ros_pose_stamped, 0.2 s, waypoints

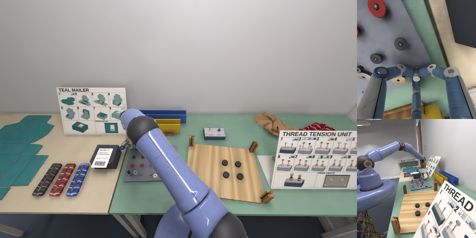R 624 186 12, 0 -1 -100, 97 25 -1, 10, tips 0 -13 133, 11 7 133, -11 7 133. Base. Camera 18 126 789, 69 -22 -69, -31 -95 0
pose: {position: {x: 0.6239, y: 0.1859, z: 0.0120}, orientation: {x: 0.611, y: 0.792, z: -0.005, w: 0.001}}
gripper: {position: 0.0100}
thumb: {thumb_x: 0.0000, thumb_y: -0.0130, thumb_z: 0.1334}
index: {index_x: 0.0112, index_y: 0.0069, index_z: 0.1332}
middle: {middle_x: -0.0110, middle_y: 0.0065, middle_z: 0.1333}
base: {forward: 0.0000, left: 0.0000, turn_left: 0.000}

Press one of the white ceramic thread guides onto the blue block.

pose: {position: {x: 0.6239, y: 0.1860, z: 0.0118}, orientation: {x: 0.611, y: 0.792, z: -0.005, w: 0.001}}
gripper: {position: 0.0000}
thumb: {thumb_x: 0.0000, thumb_y: -0.0097, thumb_z: 0.1308}
index: {index_x: 0.0068, index_y: 0.0039, index_z: 0.1302}
middle: {middle_x: -0.0080, middle_y: 0.0046, middle_z: 0.1305}
